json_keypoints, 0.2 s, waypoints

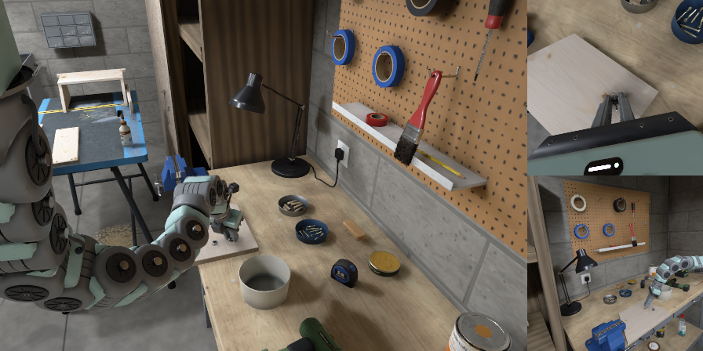R 524 477 34, 28 32 -91, 76 -65 0, 16. Base. Camera 294 -482 826, 29 82 -50, 94 -33 0
{"arm": {"points": [490.7, 438.6, 142.7, 510.6, 488.5, 33.9, 537.7, 465.1, 34.0]}, "base": [0.0, 0.0, 0.000]}

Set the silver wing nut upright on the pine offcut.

{"arm": {"points": [490.9, 438.4, 142.6, 507.2, 491.9, 34.1, 541.0, 462.5, 33.9]}, "base": [-0.1, 0.0, 0.000]}
